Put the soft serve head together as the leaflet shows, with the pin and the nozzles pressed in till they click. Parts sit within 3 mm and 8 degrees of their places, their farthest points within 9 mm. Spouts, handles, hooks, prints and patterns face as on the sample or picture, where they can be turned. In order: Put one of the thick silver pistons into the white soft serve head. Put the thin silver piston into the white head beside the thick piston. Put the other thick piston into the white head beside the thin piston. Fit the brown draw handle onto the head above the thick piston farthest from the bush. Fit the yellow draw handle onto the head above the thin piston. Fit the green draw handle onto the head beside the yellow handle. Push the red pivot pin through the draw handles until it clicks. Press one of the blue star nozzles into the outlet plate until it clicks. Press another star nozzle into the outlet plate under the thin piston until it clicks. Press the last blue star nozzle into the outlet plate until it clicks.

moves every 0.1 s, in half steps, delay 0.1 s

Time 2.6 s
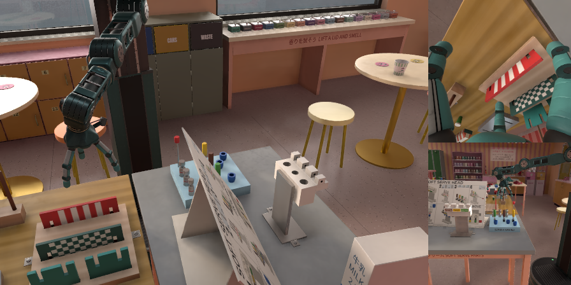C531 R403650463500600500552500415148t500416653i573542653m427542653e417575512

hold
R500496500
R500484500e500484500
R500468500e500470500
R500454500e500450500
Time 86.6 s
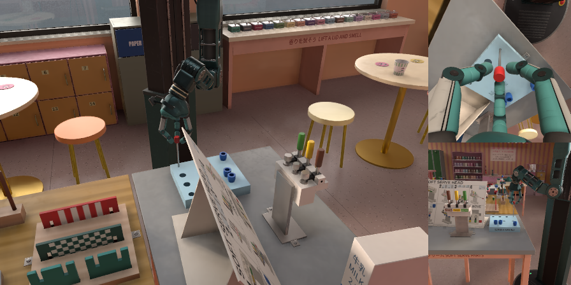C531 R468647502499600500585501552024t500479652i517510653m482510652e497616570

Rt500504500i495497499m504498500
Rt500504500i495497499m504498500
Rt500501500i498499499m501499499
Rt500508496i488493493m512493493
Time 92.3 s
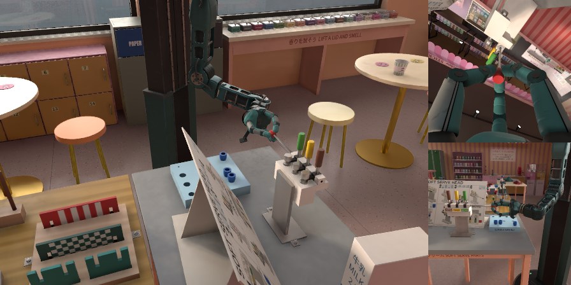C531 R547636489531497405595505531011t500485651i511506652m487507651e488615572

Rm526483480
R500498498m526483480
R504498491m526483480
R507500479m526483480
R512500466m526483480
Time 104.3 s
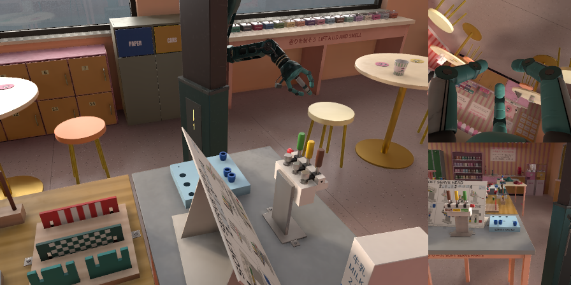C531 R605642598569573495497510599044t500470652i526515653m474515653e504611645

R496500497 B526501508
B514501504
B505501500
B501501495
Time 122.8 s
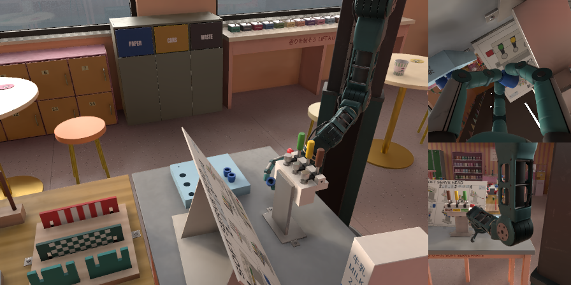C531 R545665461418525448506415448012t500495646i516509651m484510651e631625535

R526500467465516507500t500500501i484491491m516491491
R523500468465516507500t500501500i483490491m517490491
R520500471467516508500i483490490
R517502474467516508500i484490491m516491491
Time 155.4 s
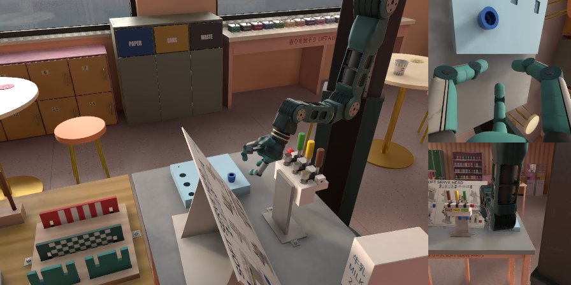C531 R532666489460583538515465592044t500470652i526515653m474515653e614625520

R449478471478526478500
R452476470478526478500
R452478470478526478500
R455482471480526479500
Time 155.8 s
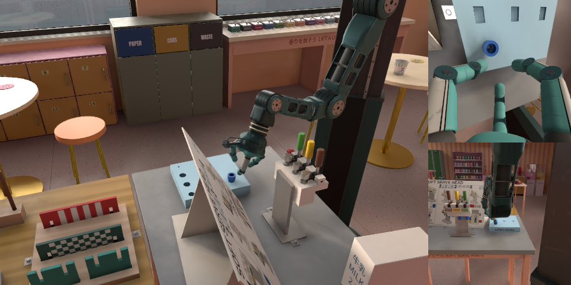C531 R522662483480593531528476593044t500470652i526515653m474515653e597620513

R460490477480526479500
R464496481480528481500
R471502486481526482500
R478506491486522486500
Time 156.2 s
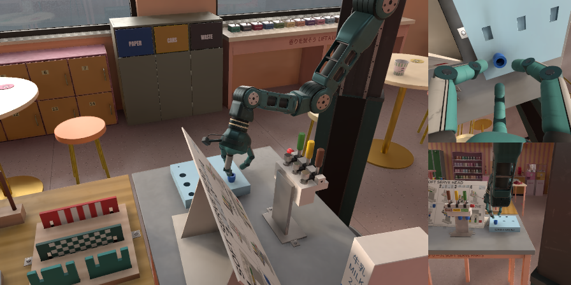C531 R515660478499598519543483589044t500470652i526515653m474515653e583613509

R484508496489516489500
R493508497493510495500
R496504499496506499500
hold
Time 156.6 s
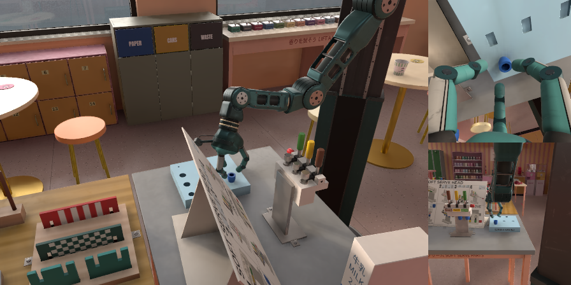C531 R512662477507599512551486585044t500470652i526515653m474515653e578609509

hold
hold
R502510501
R503522503
R506536507500498500500
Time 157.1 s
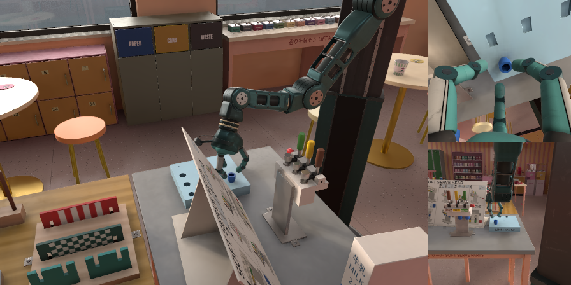C531 R512662477507599512551486585044t500470652i526515653m474515653e578609509

R505542509t500502500i497498500m503498500
R505538509t500505500i495497500m505497500
R502528505
R501514503t500505500i495497500m505497500
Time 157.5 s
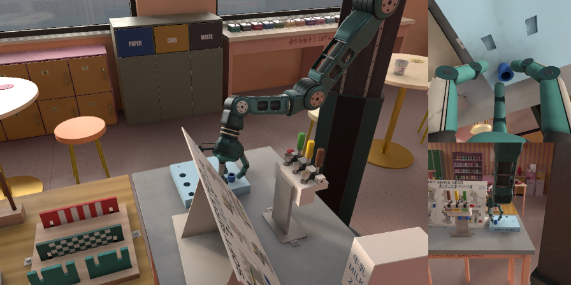C531 R513670478507599512551486585039t500472652i524514653m476514653e579610510

R502506501t500504500i496497500m504498500
Rt500501500i498499499m502499499
Rt500503498i494497497m506497497
Rt500506497i490494495m510494495
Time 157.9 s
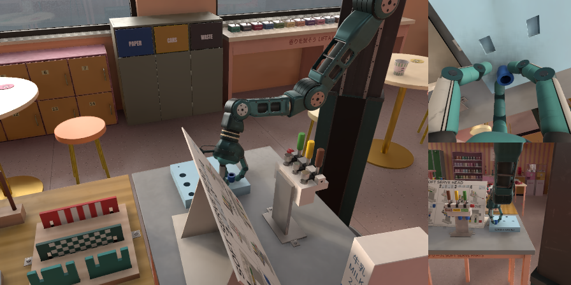C531 R513672479507599512551486585029t500477652i520512653m480511653e579610510

Rt500507497i489494495m511494495
hold
hold
R502498501493500506500
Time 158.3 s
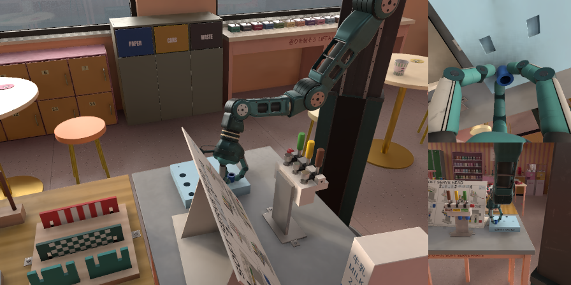C531 R513672479507599512551486585023t500484649i519511652m482511652e580611510

R503496503486500509500
R505494509475500514500
R504492510469500518500
R507494514466500521500
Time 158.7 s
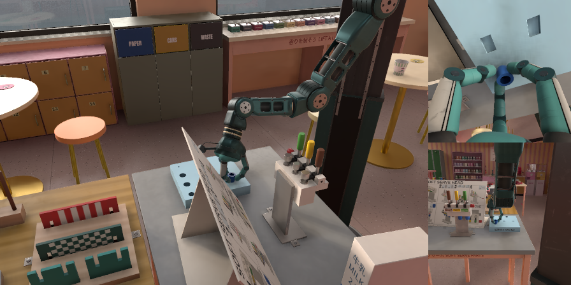C531 R513671479502600503551497586022t500484649i519511652m482511652e584614514

R507494514466500521500
R508496512464500520500
R506498511464500520500
R508500512466500521500
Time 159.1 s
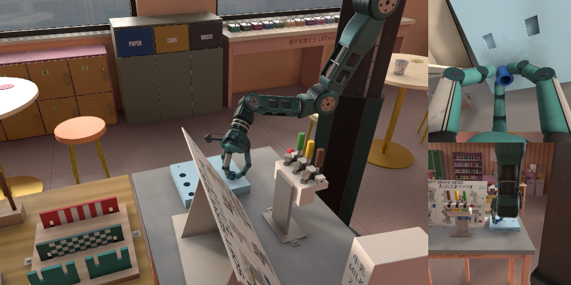C531 R514670481487597478549525583022t500484649i519511652m482511652e595620522

R508500512466500521500
R508502512466500521500
R506504511468500520500t500493504i501500501m499501501
R505504509478500513500
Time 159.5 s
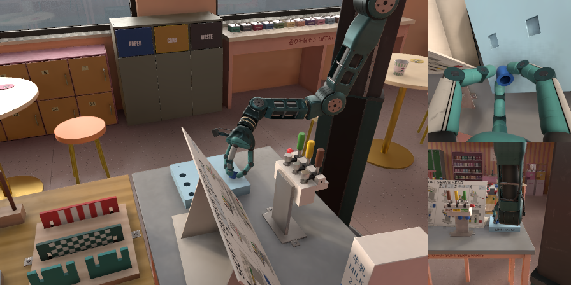C531 R516669483474586456544551574022t500484649i519511652m482511652e604623526

R502504505489500506500
R501504503505500498500
R503506499517498490500
R500504496528498483500
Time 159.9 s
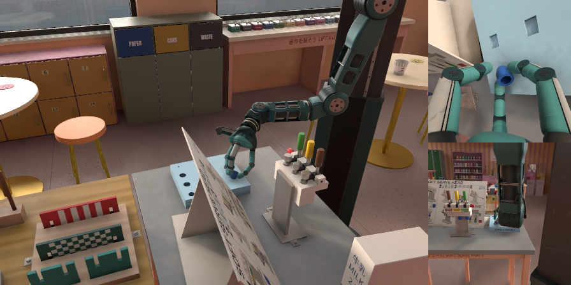C531 R516670484469580449541560569029t500478653i520512653m480512653e607624527

R497504497534500479500
R495502496534502479500
R497504497534502479500
R497504497534500479500
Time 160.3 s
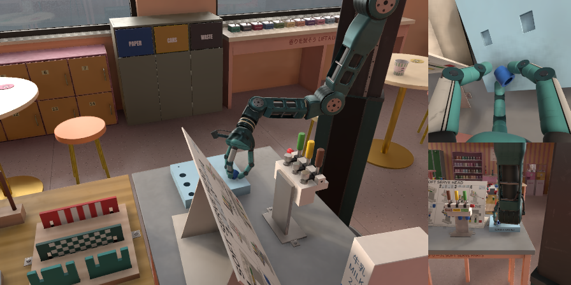C531 R516672484481592467547538580029t500478653i520512653m480512653e601622525

R497504497536500480500i499499499
R498504495533500481500
R497504492531500482500t500498500i501500499m499501499
R496502494526500484500t500495499i504502499m496502499
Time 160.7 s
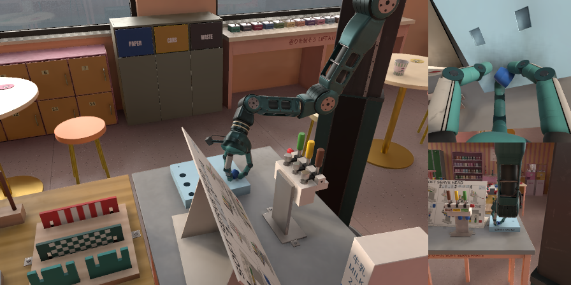C531 R516673484494599491551511585029t500478653i520511652m480512653e593619520

R496500494519500490500t500495500i505503500m496503499
R497500497510500496500t500497500i503502500m497502500
R501500498503500497500
Ri500500501
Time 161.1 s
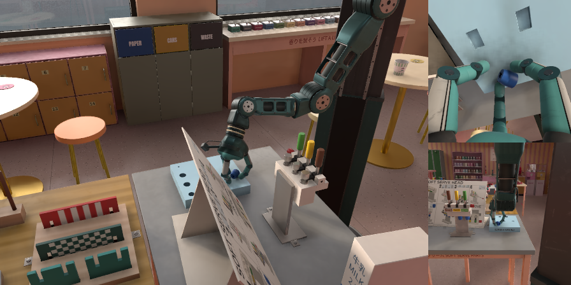C531 R516673483502600505551495586039t500473652i524514652m476514652e586616516

R500498500
Rt500503500i499499500m501499500
R500498500499496502500t500509500i494496500m506496501
R500498500499492502500t500511500i490494500m509495501
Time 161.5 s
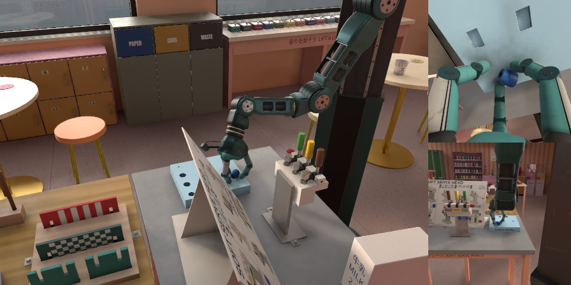C531 R516673483503600505551495586037t500474653i524514653m476514652e586615515

Rt500505500i495497500m509495500
Ri498499499m502499499
Rt500503498i494496496m507496496
Rt500508496i488493493m511493493
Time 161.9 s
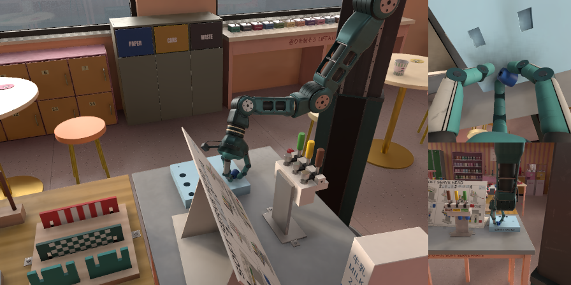C531 R516673483502600504548495587025t500482652i520511653m481511653e586615516

Rt500512494i482490490m517490490
Rt500513493i477487486m523487486
Rt500510495i476486486m523487486
Rt500505497
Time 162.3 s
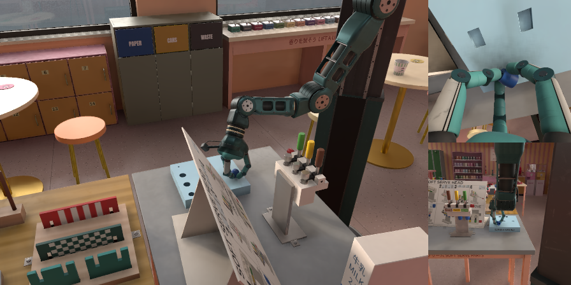C531 R516673483502600504548495587013t500495646i518510651m483510651e586615516

Rt500502500i479488488m521488488
Rt500500501i480489489m520489489
Rt500495503i487493494m513493494
R502494501500498500500t500494502i488493494m512493494
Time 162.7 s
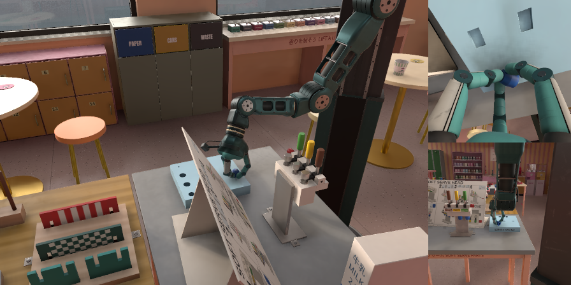C531 R516673483502600504548495587010t500497646i516509651m484509651e586615516

R504490501t500495502i489494495m511494495
R506484500502494505500t500498501i488493494m512493494
R513480501507490509500t500502499i484491492m515491492
R522480504513484516500t500505498i482490490m518490490
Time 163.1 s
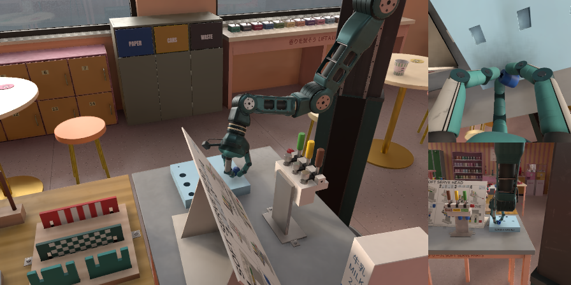C531 R516670483499600506546495589015t500491648i517510652m484509652e587616516

R531482508516480519500t500504498
R540488514520478521500
R543494517523480522500t500499500i484491491m516491491
R547502523525480523500i485491492m515491492
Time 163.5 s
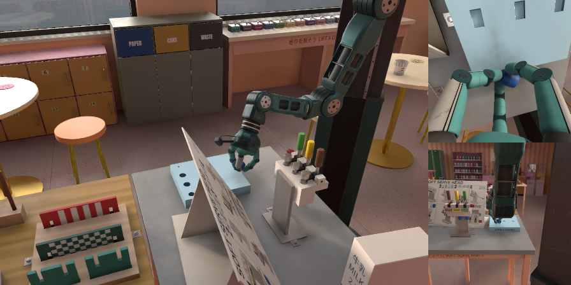C531 R523667486484597516534490593011t500496646i516509652m484509652e596620517

R549506524526482521500t500498501
R548510526528482522500t500499501
R549512524529482520500
R549514524529480520500
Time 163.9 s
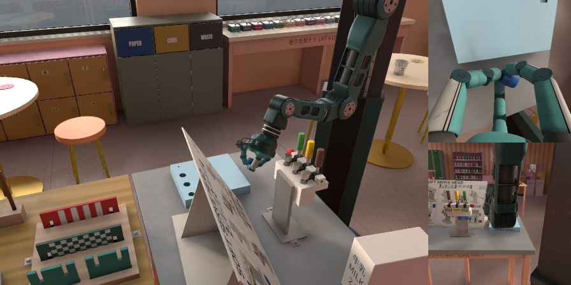C531 R532668491466589531524477594013t500494647i516509652m484509652e611624520

R548512521529480518500
R545510516527478517500
R540508512527478517500m514492492
R538508507528476516500i486492493
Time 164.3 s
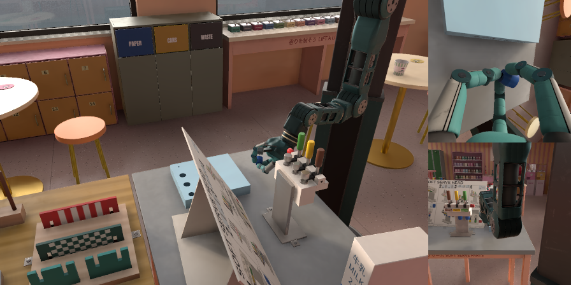C531 R541670495450576541514461591013t500494647i516509652m484509652e623626526

R536506501526476515500m514492493
R536504497526474515500
R531502493525474514500
R529502486525472514500t500499500
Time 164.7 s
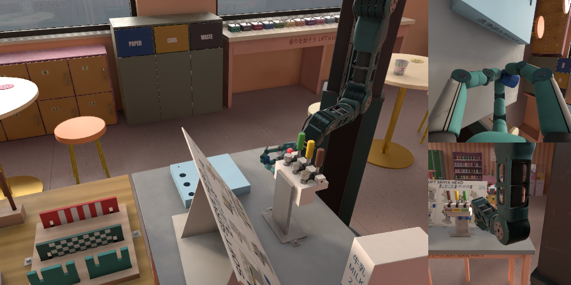C531 R548670495434561544504445583013t500494647i516510652m484509652e630626533

R527502481525472514500
R527500474525472514500
R526498472522472515500t500501500i485491492m515492492
R525498465522472515500t500502499i484491491m516491491
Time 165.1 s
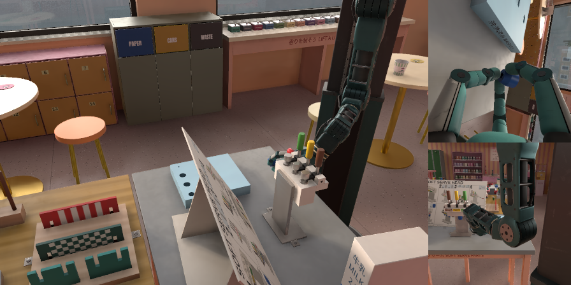C531 R553670491420547539495431572014t500493647i516510652m484509652e631625538

R525498458522472515500
R526496452522472515500
R526496446521472517500i485491492m515491492
R526496439520472519500t500500501
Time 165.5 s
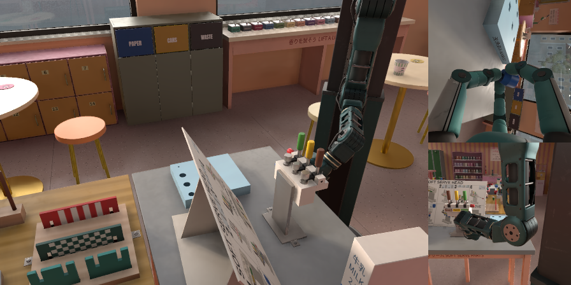C531 R558669482409531527490420559012t500495646i516509652m484509652e629625539

R529496434520472519500
R529494428522474522500t500499500
R529494421522476522500t500499500m514492492
R528494414521478523500t500499500i486492493m514492493
